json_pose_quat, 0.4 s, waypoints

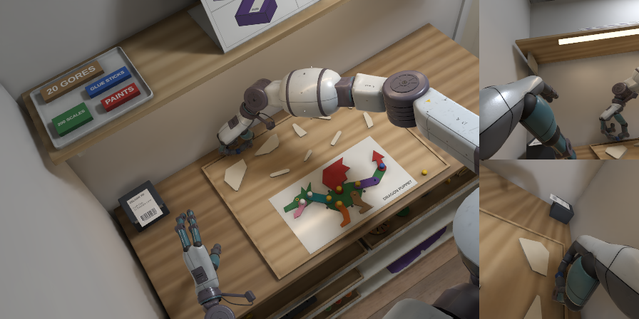R 885 -30 28, 1 0 -100, 44 90 0, 3, tips 24 40 133, 27 72 135, 9 54 86. L 661 269 170, 74 -54 -40, -52 -9 -85, 119, tips 22 14 152, 30 -130 154, 6 -130 154. Base. Camera 26 432 1402, 50 -27 -83, -65 -74 -16
{"right": {"position": [0.885, -0.030, 0.028], "rotation": [0.004, 0.225, 0.974, 0.000], "gripper": 0.003, "thumb": [0.024, 0.040, 0.133], "index": [0.027, 0.072, 0.135], "middle": [0.009, 0.054, 0.086]}, "left": {"position": [0.661, 0.269, 0.170], "rotation": [0.148, -0.517, 0.657, -0.528], "gripper": 0.119, "thumb": [0.022, 0.014, 0.152], "index": [0.030, -0.130, 0.154], "middle": [0.006, -0.130, 0.154]}, "base": [0.000, 0.000, 0.000]}

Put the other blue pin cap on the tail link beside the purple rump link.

{"right": {"position": [0.818, -0.067, 0.052], "rotation": [0.004, 0.266, 0.964, 0.001], "gripper": 0.000, "thumb": [0.024, 0.042, 0.132], "index": [0.027, 0.070, 0.135]}, "left": {"position": [0.661, 0.268, 0.170]}}
